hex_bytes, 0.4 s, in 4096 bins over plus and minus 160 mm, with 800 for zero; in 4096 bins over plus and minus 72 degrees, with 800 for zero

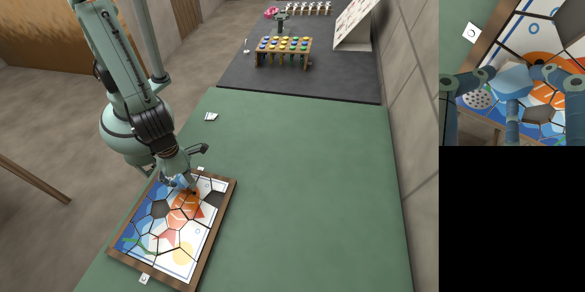R -187 542 334, 1 100 0, -24 1 -97, 48, tips 0 -31 146, 27 16 146, -28 17 146. Base. Camera 596, -11 76 64, 99 14 0

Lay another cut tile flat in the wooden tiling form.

5B1BFA86B7FF804AF9C36800800800800800800800800800800800800
